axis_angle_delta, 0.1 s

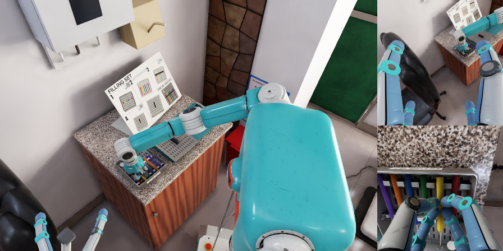R 543 -121 794, -9 -12 -99, 97 21 -11, 7, tips 0 -10 121, 11 0 122, 0 11 122, -11 0 122. L 441 329 1300, 47 -71 -52, -62 -69 38, 126, tips 0 73 123, 73 0 123, 0 -73 123, -73 0 123. Base. Camera 202 442 1792, 13 -66 -74, -98 -21 1

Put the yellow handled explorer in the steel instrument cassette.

right position: 0.0 -0.1 -0.5; rotation: -0.83 0.56 0.00 2.2; gripper: 0.0; thumb: 0.0 1.3 -0.8; index: -2.1 0.0 -1.4; middle: 0.0 -2.2 -1.5; ring: 2.1 0.0 -1.4
base: 0.0 0.0 0.0
